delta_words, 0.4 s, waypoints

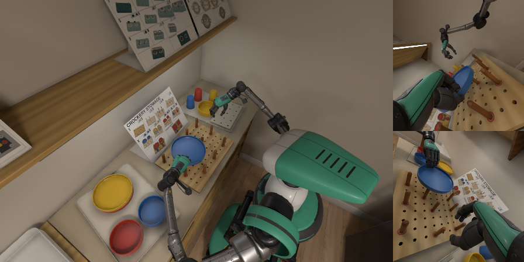R 162 811 845, -13 99 -4, -94 -14 -30, 40, tips 15 19 124, 23 74 125, 6 74 125, -10 40 66, -22 39 60. L -27 876 519, 6 86 50, -51 46 -73, 0, tips 18 -43 123, 18 -58 125, 4 -52 124, -12 -51 122, -28 -52 109. Base. Camera 1895, 3 75 66, 100 -4 0

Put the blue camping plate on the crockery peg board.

R right 0 open 1t500500500i500500500m500501500r500500501l500500500 L left 54 up 4 away 9 tipaway 1 cw 9 tipright 5t494468482i502522489m501508495r500506497l500500500 B500500500
